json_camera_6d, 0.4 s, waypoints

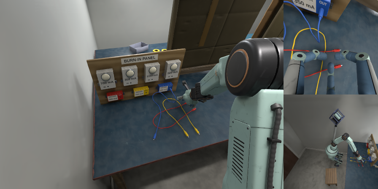R 285 33 809, 2 19 98, 100 3 -3, 22, tips 0 -19 133, 16 10 133, -17 10 132. Base. Head -16 43. Camera 1408, 0 -73 -68
{"arm": {"position": [0.285, 0.033, 0.809], "rotation": [0.032, -0.981, 0.192, 0.999, 0.028, -0.028], "gripper": 0.022, "thumb": [0.000, -0.019, 0.133], "index": [0.016, 0.010, 0.133], "middle": [-0.017, 0.010, 0.132]}, "base": [0.000, 0.000, 0.000], "head": [-0.279, 0.750]}

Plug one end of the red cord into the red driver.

{"arm": {"position": [0.314, 0.065, 0.796], "rotation": [0.168, -0.955, 0.244, 0.921, 0.063, -0.385], "gripper": 0.023, "thumb": [0.000, -0.019, 0.133], "index": [0.016, 0.010, 0.133], "middle": [-0.017, 0.010, 0.133]}, "base": [0.000, 0.000, 0.000], "head": [-0.279, 0.750]}
